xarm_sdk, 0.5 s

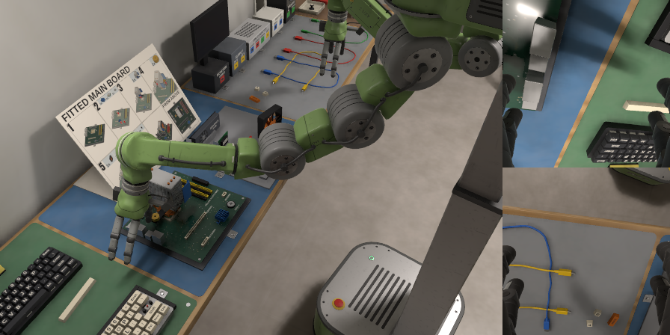R 482 -234 158, -1 -1 -100, -34 94 0, 126, tips 18 -74 147, 18 74 147, -18 74 147, -18 -74 147. L 514 630 69, 8 26 -96, -50 84 19, 126, tips 19 74 146, 18 -74 147, -18 -74 146, -18 73 147. Base. Camera -144 958 930, 46 -56 -69, -78 -63 -2
right.set_servo_cartesian([482.2, -234.2, 158.4, -179.8, -0.4, -159.9])
right.set_gripper_position(850)
right.move_thumb(18.4, -73.8, 146.7)
right.move_index(18.4, 73.6, 146.7)
right.move_middle(-18.4, 73.6, 146.7)
right.move_ring(-18.4, -73.6, 146.7)
left.set_servo_cartesian([513.7, 630.4, 68.7, 168.9, 11.4, -151.5])
left.set_gripper_position(850)
left.move_thumb(18.8, 73.8, 146.2)
left.move_index(18.4, -74.0, 146.7)
left.move_middle(-18.4, -73.6, 146.5)
left.move_ring(-18.4, 73.3, 146.9)
base.move(0.0, 0.0, 0.0)

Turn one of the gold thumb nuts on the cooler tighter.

right.set_servo_cartesian([478.7, -236.2, 159.6, -179.9, -0.2, -159.9])
left.set_servo_cartesian([498.4, 623.3, 62.3, 169.7, 8.1, -158.4])
left.move_thumb(19.6, 73.2, 146.6)
left.move_index(18.4, -75.0, 145.7)
left.move_middle(-18.4, -73.6, 146.3)
base.move(-1.1, -0.6, 0.0)
